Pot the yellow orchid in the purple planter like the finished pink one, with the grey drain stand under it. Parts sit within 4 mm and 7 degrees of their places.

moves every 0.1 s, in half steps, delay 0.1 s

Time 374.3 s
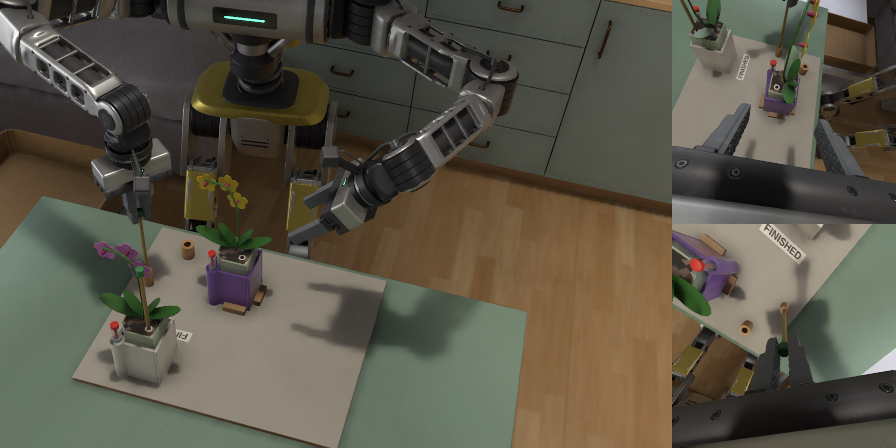C544 R431733492500600500419500442011e377671539 L497722482432571517524500597074e572689534

R504432494
R511418485e528460500
R529428460500500502500 Le500494500
R544446437
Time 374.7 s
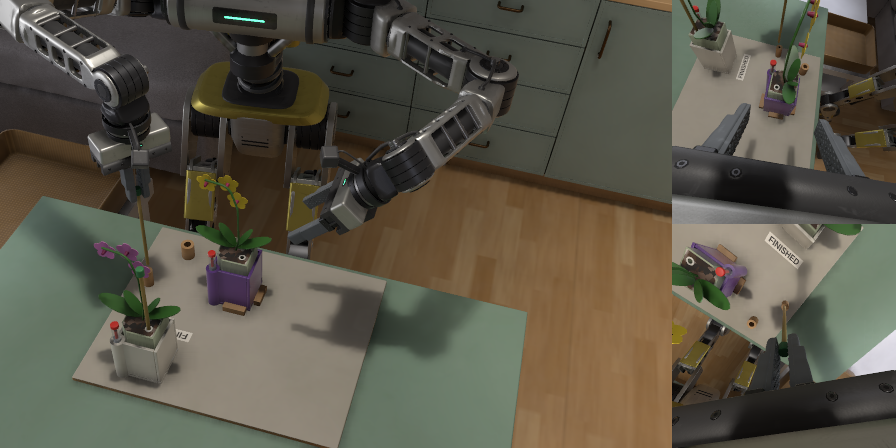C544 R434717487500600500419500442011e383663539 L497721482432571517524500597074e572688534

R557464426502500502500
R563474428
R576474449
R588470476
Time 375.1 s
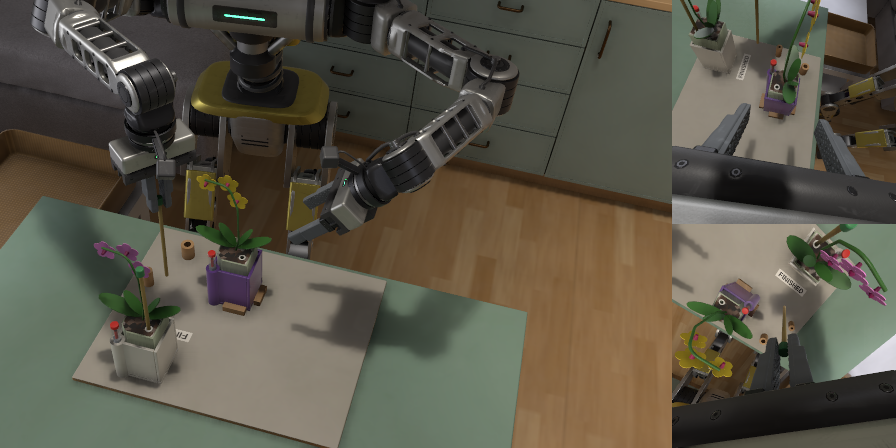C544 R448710473499600501419500442011e408664532 L497722482432571517524500597074e572688534

R592472510
R588476538500500502500
R575480547
R565488545
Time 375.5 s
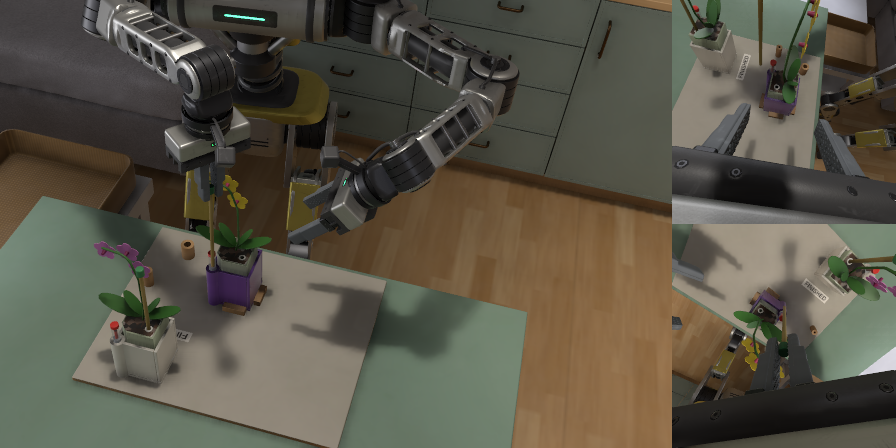C544 R467704479498600501419499442011e422662533 L497721482432571517524500597074e572688534

R546500533
R529512522
R513510511500500500500
R504504502
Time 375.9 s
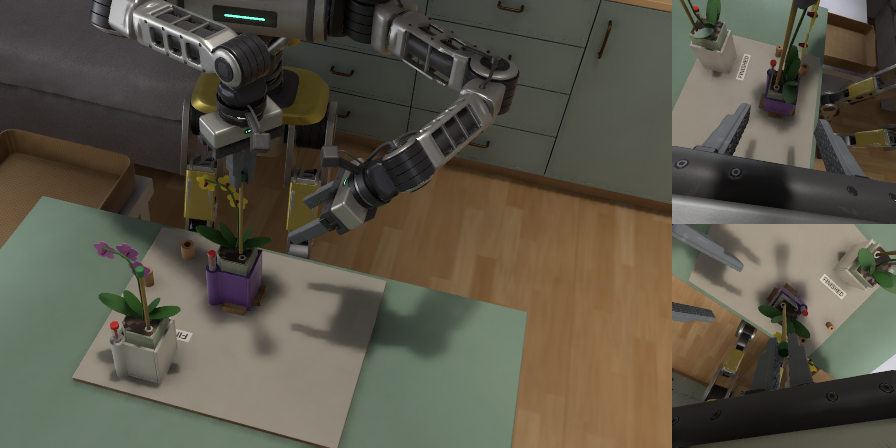C544 R474705484498600501419499442011e424661533 L497722482432571517524500597074e572688534

hold
hold
R498504500
R498510498
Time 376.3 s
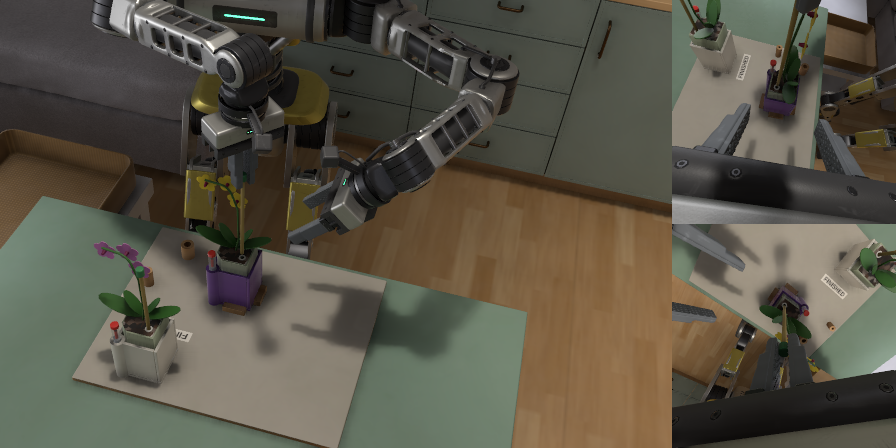C544 R474706485498600501419499441011e424662533 L497722482432571517524500597074e572688534

R500516498
R500520500
R500526500
R500532500
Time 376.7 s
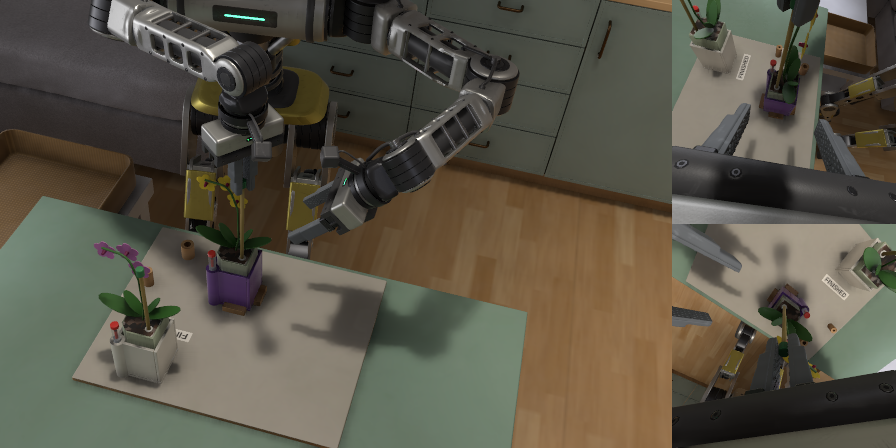C544 R474710484498600501419499442011e423663532 L497721482432571517524500597074e572688534

R500534500
R500532500
R500526500
R500518500
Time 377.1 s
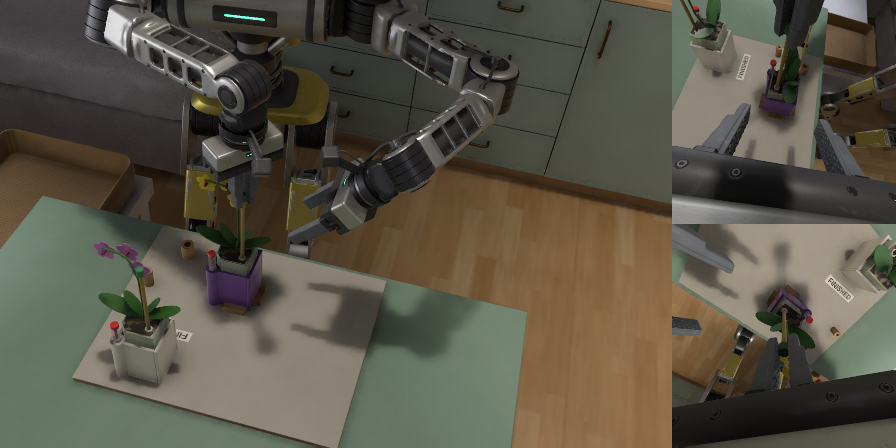C544 R474717484498600501419499442011e421666531 L497722482432571517524500597074e572688534

hold
R500502500
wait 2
R500502500500500500511
hold
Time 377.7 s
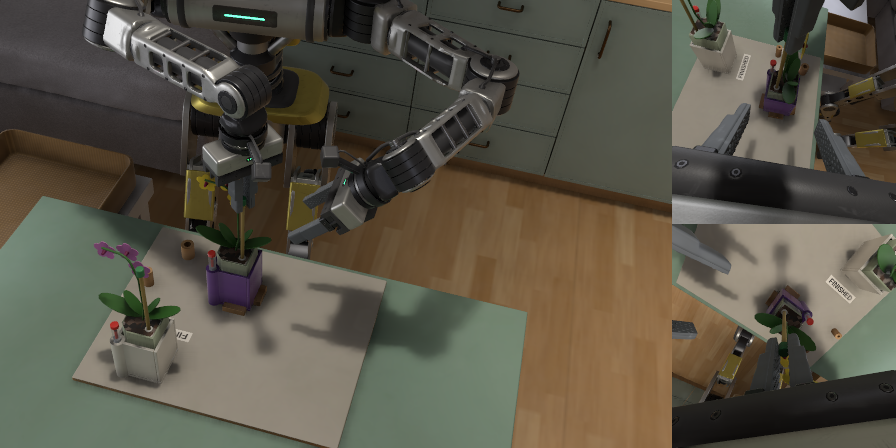C544 R474718484498600501419499442021e421667531 L497721482432571517524500597074e572688534

hold
hold
R500488500
R502468500
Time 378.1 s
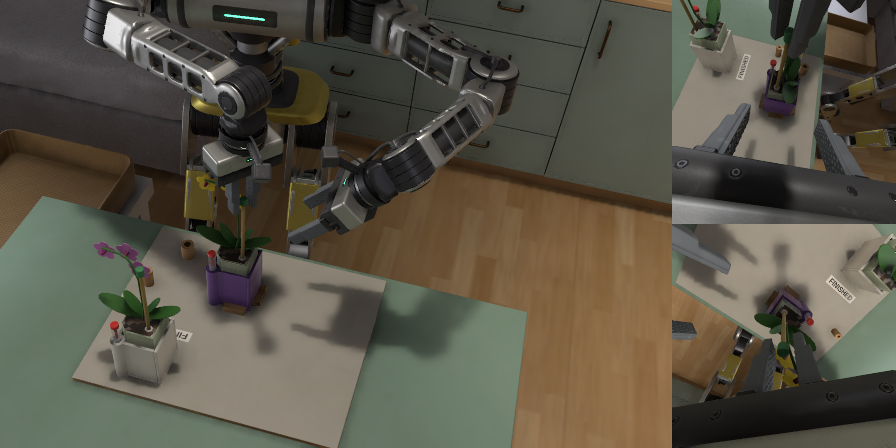C544 R474718484498600501419499442022e421667531 L497722482432571517524500597074e572688534

R502446500
R502428498
R502422498
R502426500
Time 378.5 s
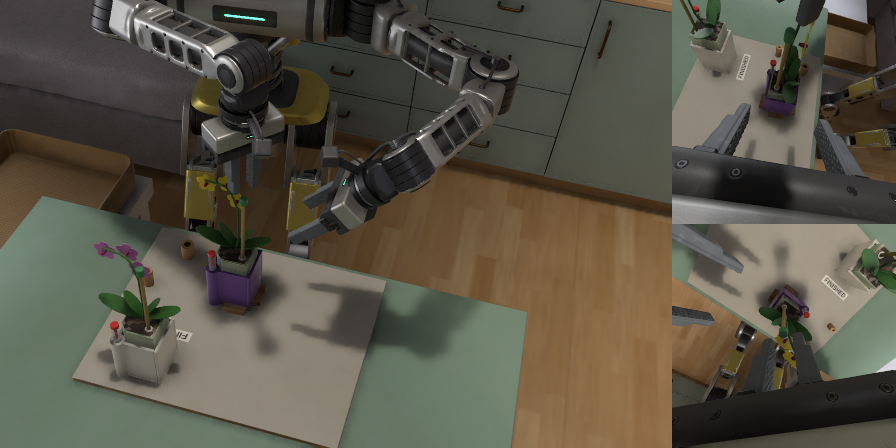C544 R474703484498600501419499442022e426661534 L497721482432571517524500597074e572688534

R502438500
R500452500
R500468500
hold
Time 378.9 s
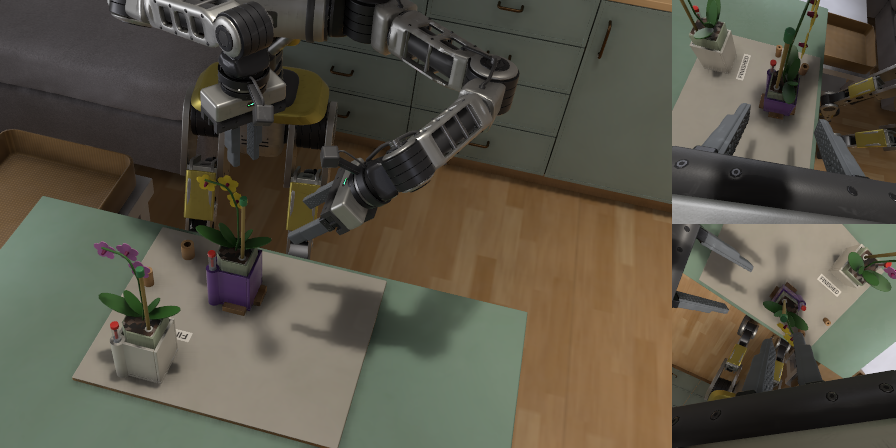C544 R475692484498600501419499442022e432658537 L497721482432571517524500597074e572688534

hold
hold
hold
hold
